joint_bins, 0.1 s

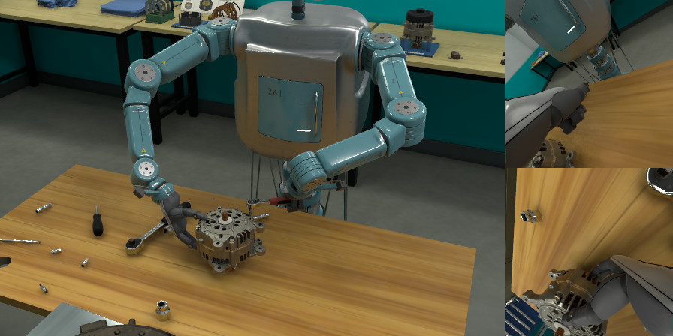R joints 89 28 -126 64 0 36 -111, 578 -70 95, 13 99 -1, 3 -1 -100, 80, tips 25 0 125, 21 95 125, 2 95 125. L joints 83 28 -91 73 114 -83 -101, 469 136 105, 5 3 -100, 78 62 6, 0, tips 54 -100 78, 24 -43 56, 5 -41 54. Torso joints 289. Base. Camera 1671 512 958, -81 -33 -48, -38 93 -1

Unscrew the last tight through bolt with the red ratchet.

128 128 128 128 128 128 128 172 128 128 128 128 128 128 128 128 128 128 128 128 128 128 128 128 0 128 128 128 128 128 128 128 128 128 128 128 128 128
